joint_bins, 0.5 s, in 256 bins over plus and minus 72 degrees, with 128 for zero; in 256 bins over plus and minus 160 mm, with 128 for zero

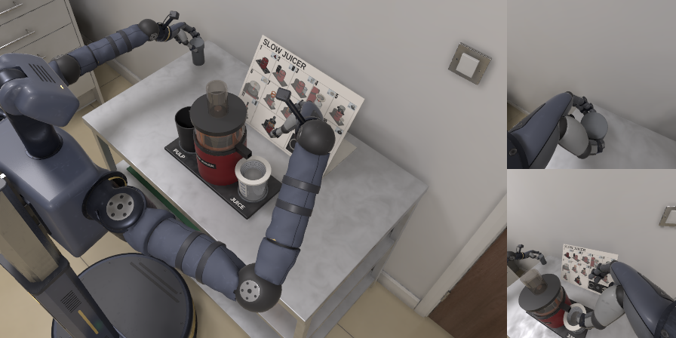R joints 105 86 -68 100 118 -77 35, 454 -366 421, 0 65 -76, 100 0 0, 69, tips 15 5 124, 24 89 125, 6 89 125, -10 40 66, -21 39 60. L joints 66 33 -59 53 51 -39 72, 811 278 113, 40 -53 -75, -80 -60 1, 49, tips 15 -13 124, 23 -76 126, 6 -78 125, -10 -40 61, -21 -40 55. Torso joints 635. Base. Camera -186 -764 1245, 47 36 -80, 62 -79 1

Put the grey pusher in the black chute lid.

128 128 128 128 128 128 128 181 128 128 128 128 128 128 128 128 128 128 128 128 128 128 128 134 138 129 164 129 106 138 90 128 128 128 128 128 128 128 128 128 128 128 126 128 127 126 128 128 128 128
